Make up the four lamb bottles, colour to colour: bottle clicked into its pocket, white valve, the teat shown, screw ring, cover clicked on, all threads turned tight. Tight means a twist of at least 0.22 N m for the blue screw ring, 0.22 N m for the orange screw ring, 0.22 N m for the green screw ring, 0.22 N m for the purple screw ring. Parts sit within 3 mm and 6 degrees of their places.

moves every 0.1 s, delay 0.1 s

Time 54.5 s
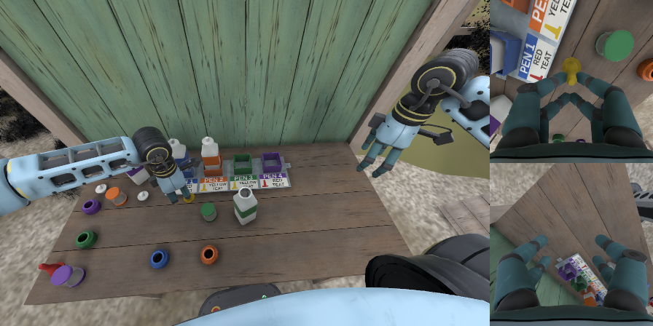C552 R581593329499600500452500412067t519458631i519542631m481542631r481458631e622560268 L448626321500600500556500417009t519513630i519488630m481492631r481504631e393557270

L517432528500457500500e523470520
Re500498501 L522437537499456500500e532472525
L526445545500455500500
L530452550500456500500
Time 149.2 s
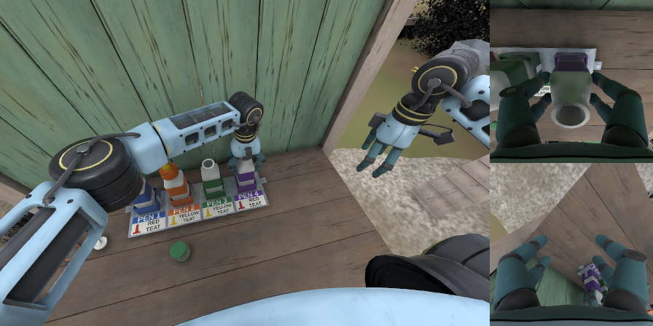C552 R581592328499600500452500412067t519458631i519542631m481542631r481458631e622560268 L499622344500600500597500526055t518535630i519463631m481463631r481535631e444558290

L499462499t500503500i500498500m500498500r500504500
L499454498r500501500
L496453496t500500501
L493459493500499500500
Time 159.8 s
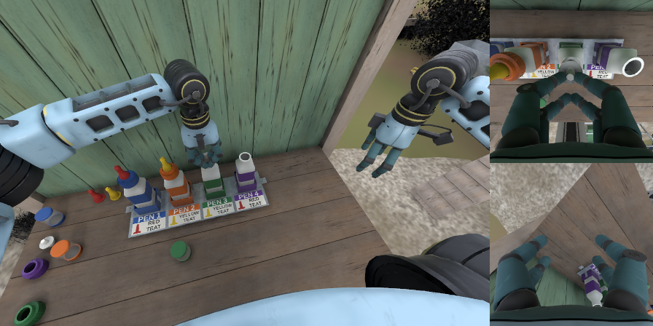C552 R581593329499600500452500412067t519458631i519542631m481542631r481458631e622560268 L473599332500600500597500525008t518511631i519486631m481494630r481506630e413548284

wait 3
L498499499
hold
L498499498
hold
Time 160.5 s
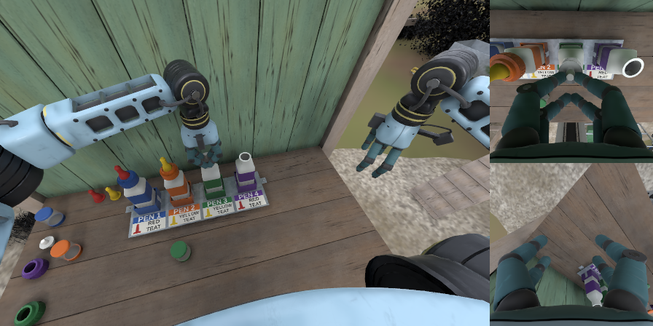C552 R581593329499600500452500412067t519458631i519542631m481542631r481458631e622560268 L472599332501600500597499525008t518511631i519486631m481494630r481506630e412548284

hold
hold
L500503498500500501500
L501506498
L501509498
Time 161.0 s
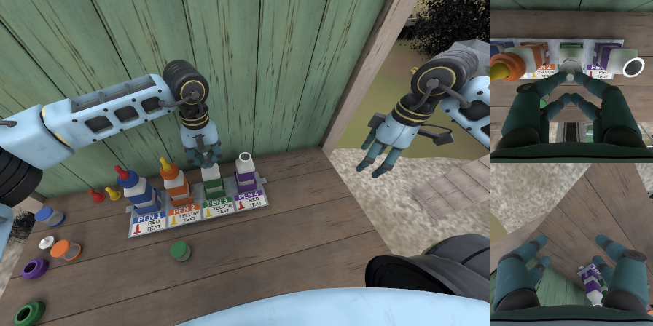C552 R581593329499600500452500412067t519458631i519542631m481542631r481458631e622560268 L472600332500600500597500526008t518511631i519486631m481494630r481506630e412548284

L500511498
L499512498
L499512498
L499510499
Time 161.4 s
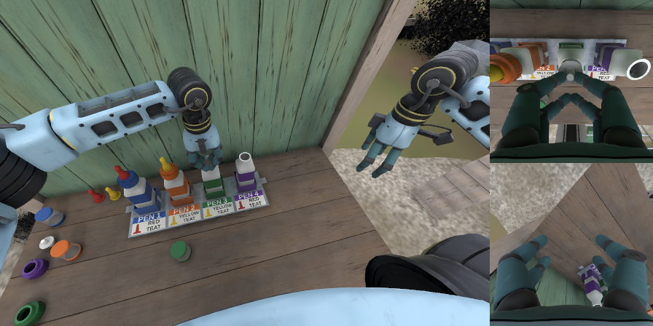C552 R581593329499600500452500412067t519458631i519542631m481542631r481458631e622560268 L472603332500600500597500526008t518511631i519486631m481494630r481506630e413550284

L500507499
L500504499500500500500
hold
hold
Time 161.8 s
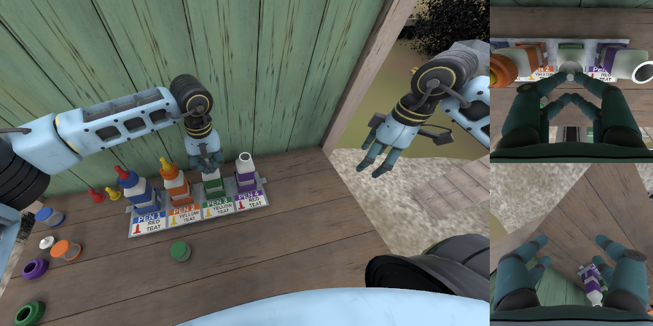C552 R581593329499600500452500412067t519458631i519542631m481542631r481458631e622560268 L473606332500600500597500525008t518511631i519486631m481494630r481506630e413551284

hold
L499499499t500497499i500506498m500504498r500496498
L499498499t500499500i500499500m500501500r500501500
Lt500502500i500498500m500498500r500502500
L499497499t500504500i500496500m500496500r500504500
L499489498t500511500i500490500m500487500r500512500
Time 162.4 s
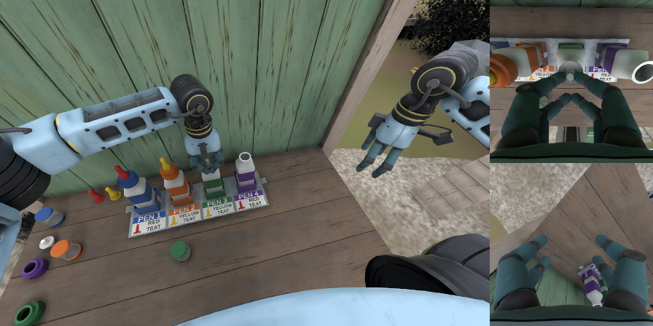C552 R581593329499600500452500412067t519458631i519542631m481542631r481458631e622560268 L473606332499600500597501525011t518512631i519484631m481493630r481508630e413551284

L498479498t500509500i500492500m500487501r500513501
L493472495500499500500i500497500
L486471490500498500500m500495500
L473477482500495500500m500497500r500503500
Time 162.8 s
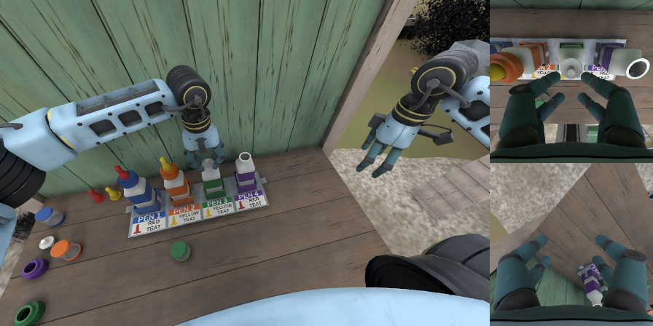C552 R581593329499600500452500412067t519458631i519542631m481542631r481458631e622560268 L472601332500600500597500526028t518521631i519477631m481481631r481519631e412549284

L461486474500493500500
L449498467499489500500
L441508463499485500500e448503459
L437515461499482500500e448506452
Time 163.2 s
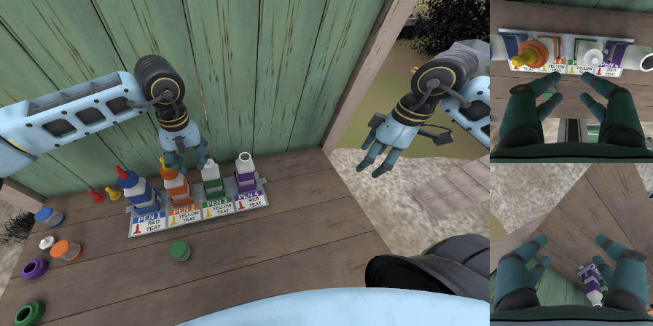C552 R581593329499600500452500412067t519458631i519542631m481542631r481458631e622560268 L461595324500600501594500533028t518522631i519478631m481478631r481522631e401547277

L435519461499481500500e451508446
L433521462499480500500e456508440
L432522463499480501500
L431522465499480501500
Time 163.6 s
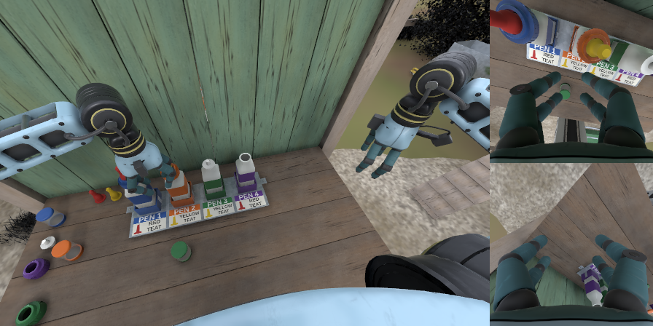C552 R581593329499600500452499412067t519458631i519542631m481542631r481458631e622561268 L440601312500600501585499552028t518522631i519478631m481478631r481522631e384549259

L430521467499481501500
L429522470499481500500
L429522473499480500500
L428522476500480501500
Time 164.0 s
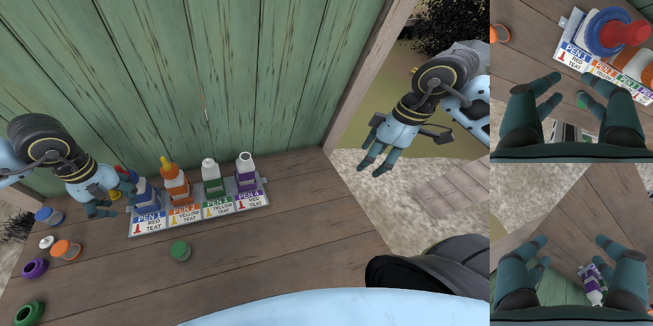C552 R581592329499600500452500412067t519458631i519542631m481542631r481458631e622560268 L414608300500600500570500572028t518522631i519478631m481478631r481522631e374552232

L427521478500480501500
L426521481500481501500
L426521483499481501500
L425521485499481501500
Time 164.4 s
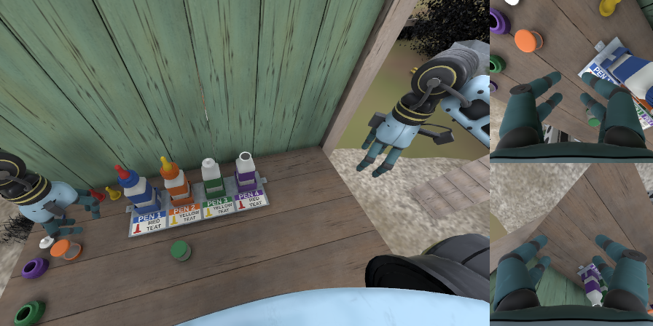C552 R581592329499600500452500412067t519458631i519542631m481542631r481458631e622560268 L393615294501600500554499584028t518522631i519478631m481478631r481522631e373552220

L426522487500481501500
L429521489500484501500
L435520490500487501500
L446520492500491502500
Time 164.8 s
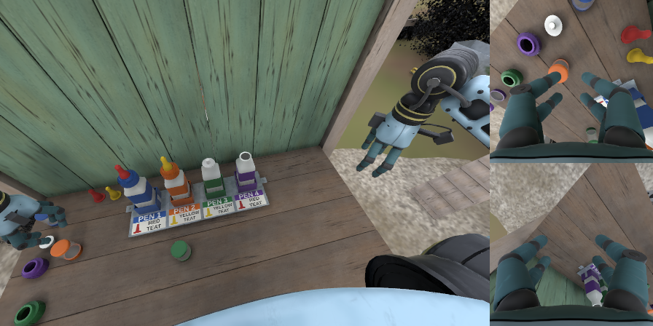C552 R581592329499600500452500412067t519458631i519542631m481542631r481458631e623560269 L369622289501600499534500594028t518522631i519478631m481478631r481522631e374552215

L458521495
L474521497501497501500
L487520499501499501500
L496514499
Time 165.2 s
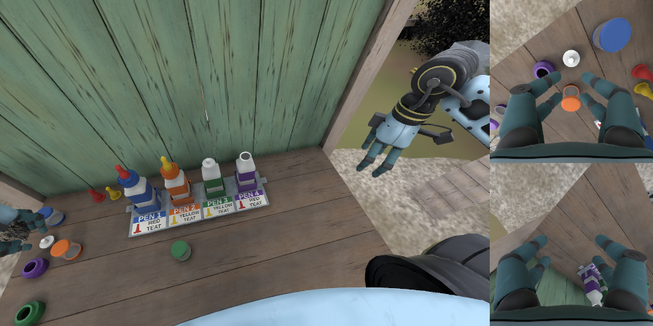C552 R581592329499600500452500412067t519458631i519542631m481542631r481458631e623560268 L353629287500600499527500596028t518522631i519478631m481478631r481522631e374553217

hold
hold
hold
hold
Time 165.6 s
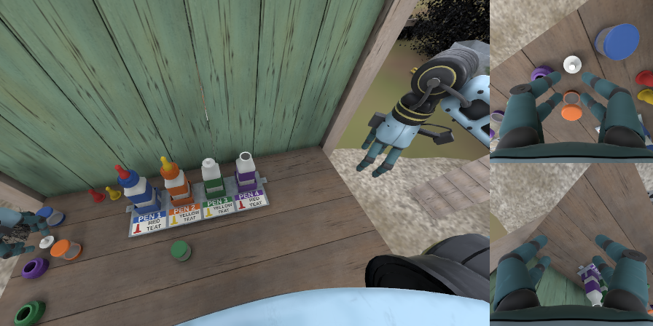C552 R581592329499600500452500412067t519458631i519542631m481542631r481458631e623560268 L352633287500600500526500596028t518522631i519478631m481478631r481522631e374554217

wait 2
L501499500
L502499500
hold
L501500499
hold
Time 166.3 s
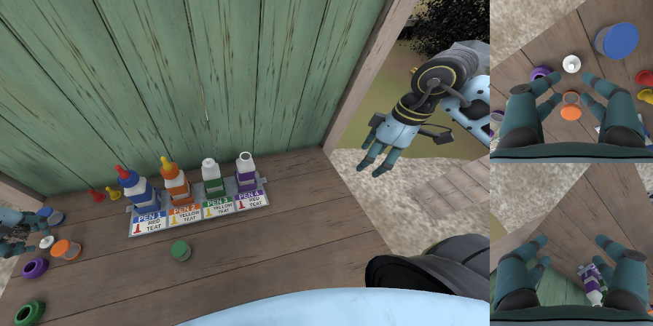C552 R581592329499600500452500412067t519458631i519542631m481542631r481458631e623560268 L352633287500600500526500596028t518522631i519478631m481478631r481522631e374554217

hold
L500507499
L500515500
L501523500
L501526500e499503511
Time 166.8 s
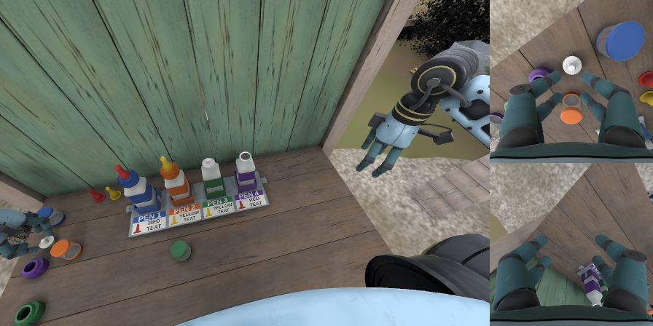C552 R581592329499600500452500412067t519458631i519542631m481542631r481458631e623560269 L352637287500600500526500596028t518522631i519478631m481478631r481522631e374555219

L500524499
L500519499
L500512498
hold
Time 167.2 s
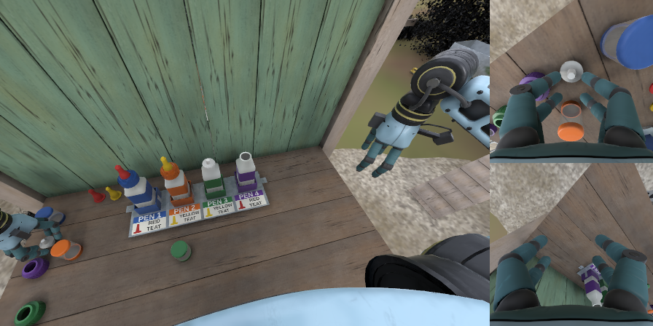C552 R581593329499600500452500412067t519458631i519542631m481542631r481458631e623560268 L352644287500600500526500596028t518522631i519478631m481478631r481522631e374556221

L501501499
hold
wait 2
Lt500495500i500506500m500505500r500495500
L500500499500500499500
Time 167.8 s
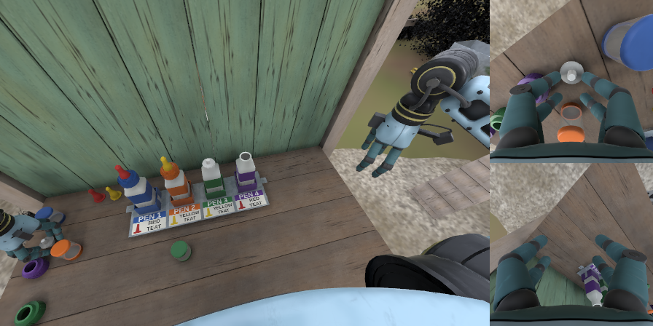C552 R581593329499600500452500412067t519458631i519542631m481542631r481458631e623560268 L352645287500600500526500596027t518522631i519478631m481478631r481522631e374556222

Lt500495500i500506500m500505500r500495500
Lt500495500i500506500m500505500r500495500
Lt500495500i500506500m500505500r500495500
Lt500495500i500506500m500505500r500495500
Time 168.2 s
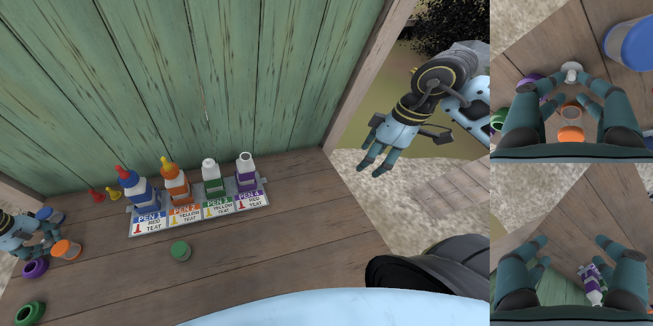C552 R581593329499600500452500412067t519458631i519542631m481542631r481458631e623560268 L352645287501600500526500596013t518515631i519485631m481484631r481516631e374556222

Lt501500500i500501500m500505500r500495500
Lt500501500m500505500r500495500
Lm500505500r500495500
Lm500505500r500495500
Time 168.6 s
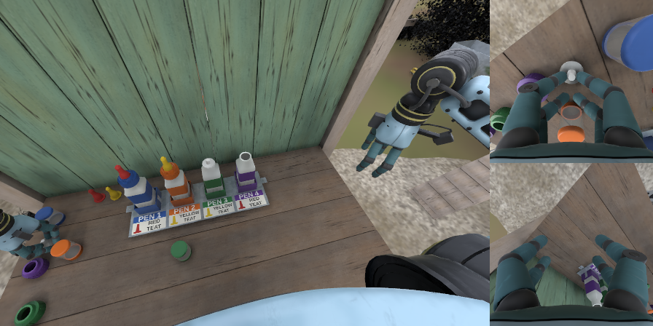C552 R581593329499600500452500412067t519458631i519542631m481542631r481458631e623560268 L352645287501600500526500596012t519515631i519486632m481490631r481510631e374556222

L501500500m500505500r500495500
Lt500496498i500506497m500503498r500497498
L501499500t500493498i500511496m500507496r500492496
L500496499t500493497i500512495m500508495r500492495
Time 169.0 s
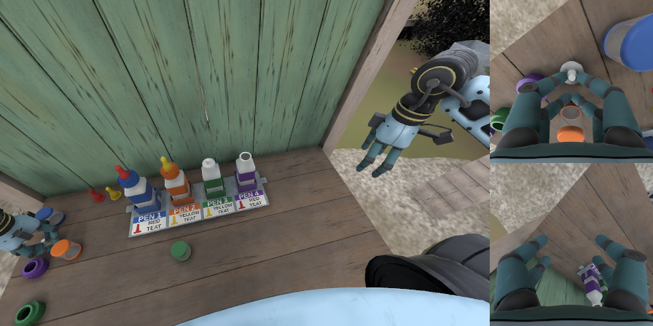C552 R581593329499600500452500412067t519458631i519542631m481542631r481458631e623560268 L352645287501600500526500596009t518514631i519488631m481494631r481506631e374556222

L501487499i500511496
L503476499
L510463498500502500500
L519452498500504500500
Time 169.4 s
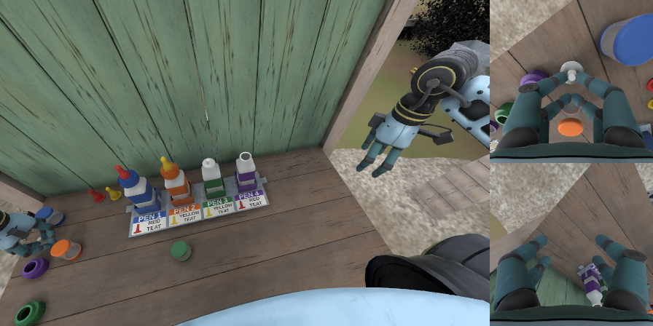C552 R581593329499600500452500412067t519458631i519542631m481542631r481458631e623560268 L353640287500600500526500596009t518513630i519488631m481494630r481506630e374555220

L533448497500507500500
L547450497500509500500
L560457496500512500500
L568465497500514500500
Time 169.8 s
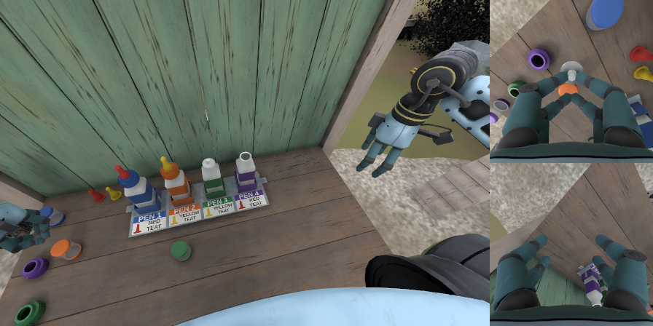C552 R581593329499600500452500412067t519458631i519542631m481542631r481458631e623560269 L364624287500600501534500594009t518513630i519488631m481494630r481506630e374552213

L574473497500515499500
L577479499499515499500
L578483501499516499500
L579485503499516499500
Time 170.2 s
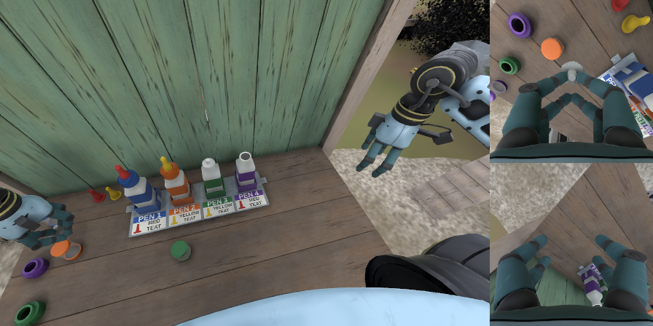C552 R581593329499600500452500412067t519458631i519542631m481542631r481458631e622560269 L388614287499600500549500587008t518513630i519488631m481494630r481506630e374551211

L578486506500516499500
L578487510500516499500e500500551
L578487514500516499500e504498562
L577487517500516499500e511497570
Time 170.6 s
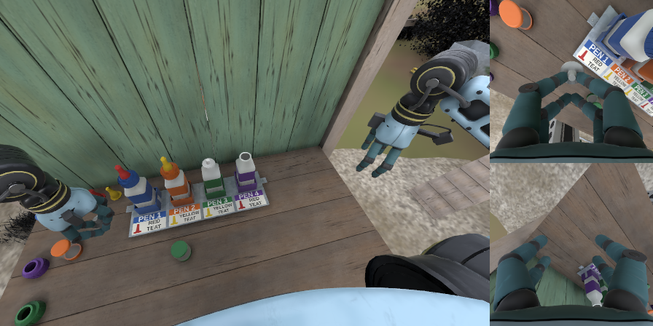C552 R581593329500600500452500412067t519458631i519542631m481542631r481458631e622560269 L414610290499600500565500576008t518513630i519488631m481494630r481506630e373552223

L576487520500515499500e518496574
L575487524500515499500
L574487528500516499500
L573487531500516499500
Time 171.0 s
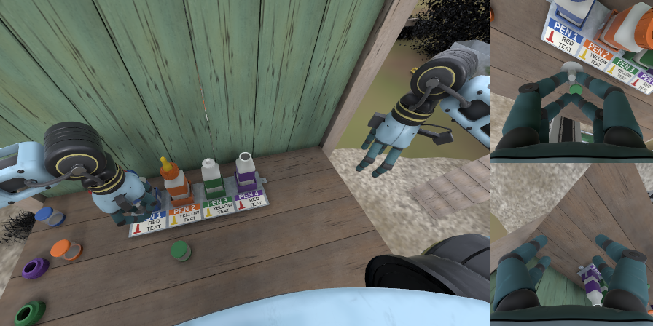C552 R581593329500600500452500412067t519458631i519542631m481542631r481458631e622560268 L439606298499600500577501564008t518513630i519488631m481494630r481506630e378551247

L571487535500516498500
L569487537500516499500
L568487540500516499500
L567487542501515499500
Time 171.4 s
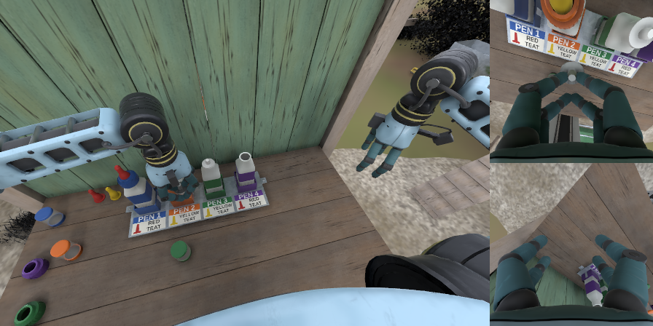C552 R581593329499600500452500412067t519458631i519542631m481542631r481458631e622560268 L462601310499600499587501548008t518513630i519488631m481494630r481506630e393550270

L565487544501515499500
L563488545501514499500
L559489543501512499500
L554491540501509499500
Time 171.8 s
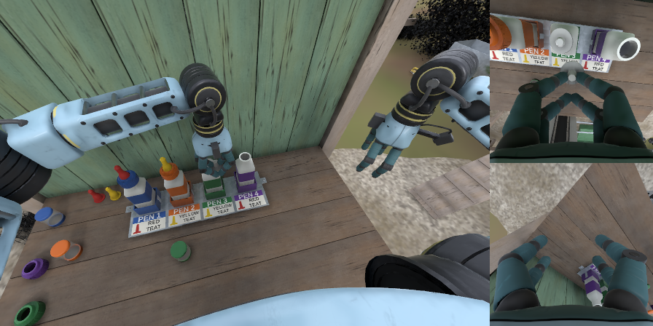C552 R581593329499600500452500412067t519458631i519542631m481542631r481458631e622560268 L483597326499600499594501533009t518513630i519488631m481494630r481506630e415548285

L545495534502506499500
L536499528502504499500
L524506518
L514511510
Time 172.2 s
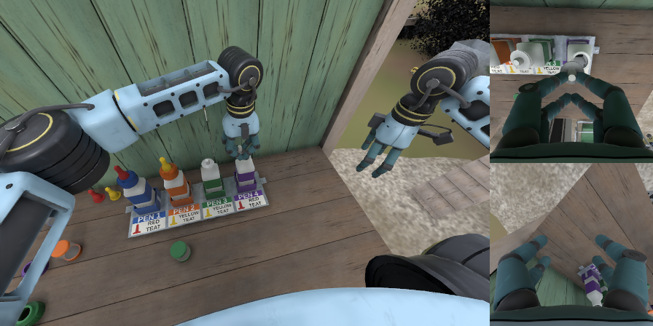C552 R581593329499600500452500412067t519458631i519542631m481542631r481458631e622560268 L497596338499600499596501526008t518513630i519488631m481494630r481506630e436546290

L506511504
hold
hold
hold
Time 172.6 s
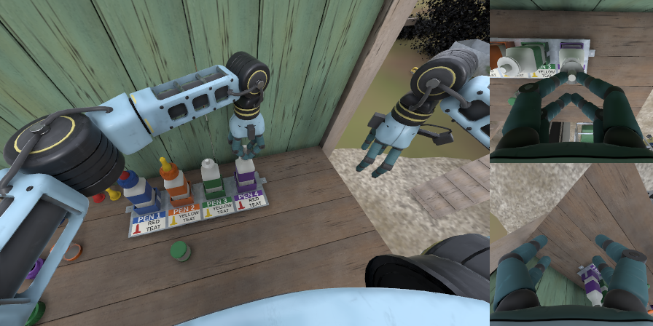C552 R581593329499600500452500412067t519458631i519542631m481542631r481458631e622560268 L500599340500600500597500526008t518513630i519488631m481494630r481506630e441547290

hold
hold
hold
L498499498
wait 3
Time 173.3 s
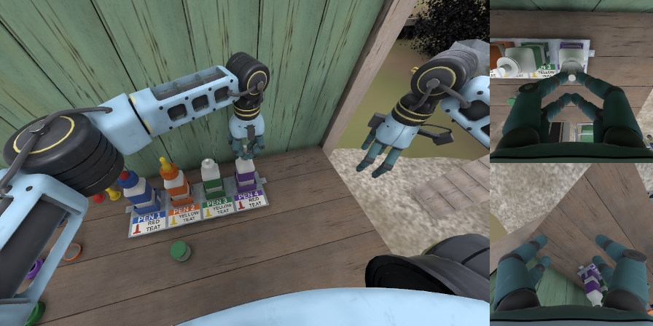C552 R581593329499600500452500412067t519458631i519542631m481542631r481458631e622560268 L500599340500600500597500526008t518513630i519488631m481494630r481506630e441547290

hold
L499504497
L499508496
L499511496
L499512497
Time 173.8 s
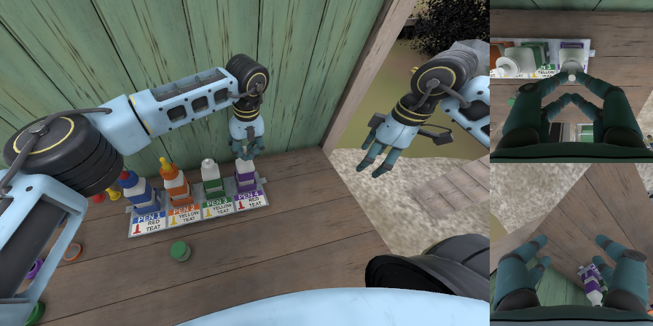C552 R581593329499600500452500412067t519458631i519542631m481542631r481458631e622560268 L500600339500600500597500526008t518513630i519488631m481494630r481506630e440548290

L499512498
L499512499
L500510499
L500507499
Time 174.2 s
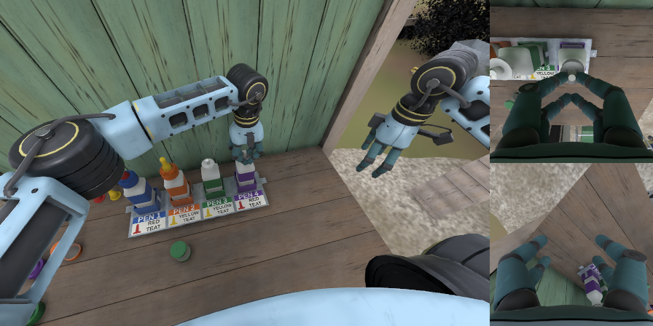C552 R581593329499600500452500412067t519458631i519542631m481542631r481458631e622560268 L500605339500600500597500526008t518513630i519488631m481494630r481506630e440550290

hold
L499501498
hold
hold
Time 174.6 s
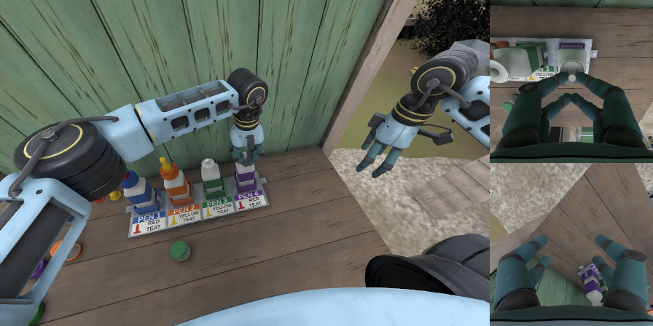C552 R581593329499600500452500412067t519458631i519542631m481542631r481458631e622560268 L500606339500600500597500526008t518513630i519488631m481494630r481506630e440551291

hold
L499500499t500497499i500505498m500504498r500496498
L499499499t500499500i500499500m500499500r500499500
Lt500502500i500498500m500498500r500502500
L499497499t500504500i500496500m500496500r500504500
L499490498t500511500i500490500m500487500r500514500
L497482497t500516500i500483500m500480501r500521501
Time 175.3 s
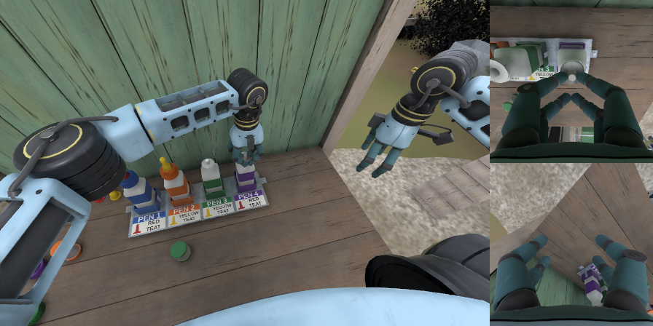C552 R581593329499600500452500412067t519458631i519542631m481542631r481458631e622560268 L500606339500600500597500526015t518517631i519485631m481490630r481509630e440550290

L491480493t500511500i500486500m500482501r500518501
L483483487
L470490479i500497500
L458497471r500503500
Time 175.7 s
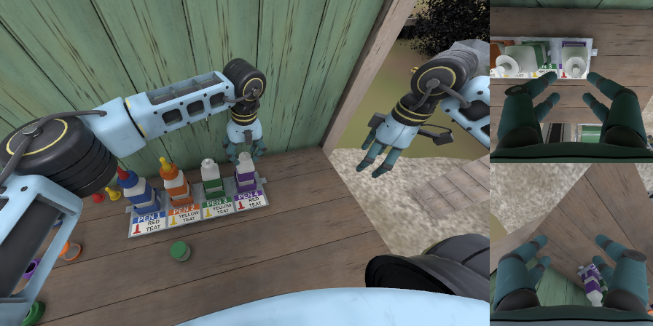C552 R581593329499600500452500412067t519458631i519542631m481542631r481458631e622560268 L497601337500600500597500526042t518530631i519471631m481473631r481527631e436548290

L447504465
L441508460m500499500
L437510458
L435510457
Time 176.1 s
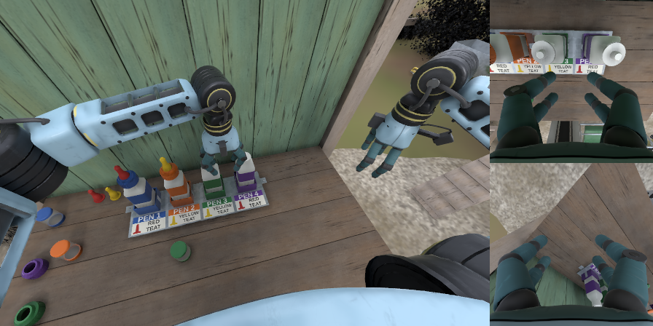C552 R581593329499600500452500412067t519458631i519542631m481542631r481458631e622560268 L482601327500600501597499526043t518530631i519470631m481471631r481530631e417549286

L434511458
L434511460
L433512462
L432512463e450501442
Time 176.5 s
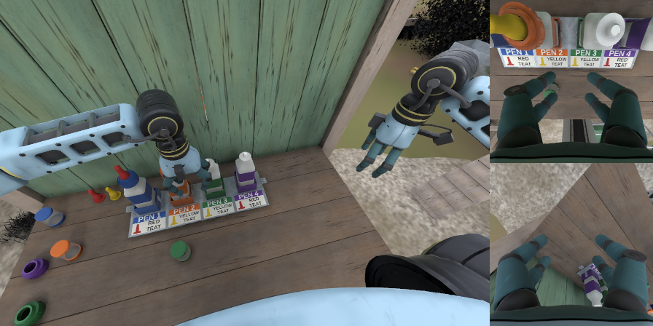C552 R581593329499600500452500412067t519458631i519542631m481542631r481458631e622560268 L461604314501600501597499526043t518530631i519470631m481470631r481530631e395551273

L431512465
L430511467
L429511470
L428511471
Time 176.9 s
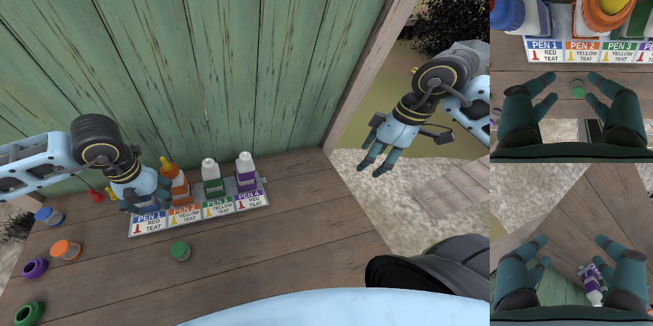C552 R581592329499600500452500412067t519458631i519542631m481542631r481458631e622560268 L439608302501600501597499526043t518530631i519470631m481470631r481530631e380551252

L427512474
L427512476
L426512478
L426512479
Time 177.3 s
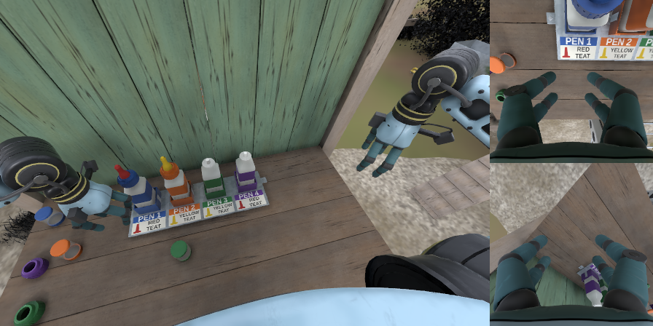C552 R581592329499600500452500412067t519458631i519542631m481542631r481458631e622560268 L415612293501600501597499526043t518530631i519470631m481470631r481530631e374552228

L425511481
L426512483
L430514485
L437517486
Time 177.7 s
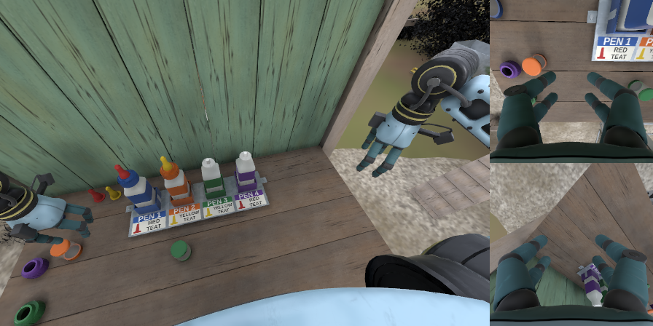C552 R581592329499600500452500412067t519458631i519542631m481542631r481458631e622560269 L390615287501600500597499526043t518530631i519470631m481470631r481530631e374551212

L450521489
L464525492
L479526496
L490523498
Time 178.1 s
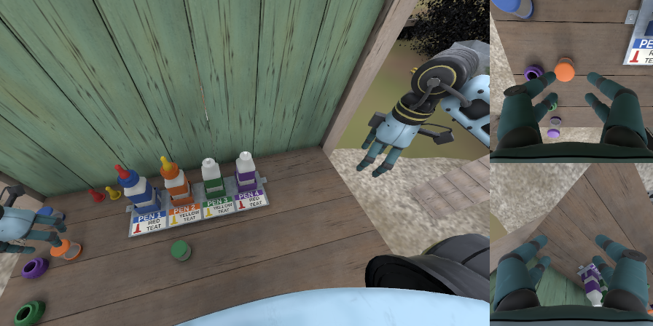C552 R581592329499600500452500412067t519458631i519542631m481542631r481458631e623560269 L372622283501600500597499526043t518530631i519470631m481470631r481530631e375551208

L497515498
hold
hold
hold
